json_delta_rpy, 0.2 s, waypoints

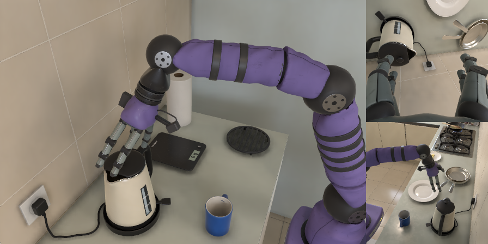R 578 240 349, 33 26 -91, -9 97 24, 126, tips 19 -74 147, 18 74 147, -18 74 147, -18 -74 147. Camera 228 679 818, 34 -74 -58, -91 -41 -1

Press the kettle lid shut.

{"arm": {"position": {"x": -18.8, "y": -4.1, "z": 10.7}, "rotation": {"roll": -0.1, "pitch": 0.2, "yaw": 0.1}, "thumb": {"thumb_x": 0.5, "thumb_y": -0.2, "thumb_z": -0.2}, "middle": {"middle_x": 0.0, "middle_y": -0.1, "middle_z": 0.0}, "ring": {"ring_x": 0.0, "ring_y": 0.1, "ring_z": 0.0}}}
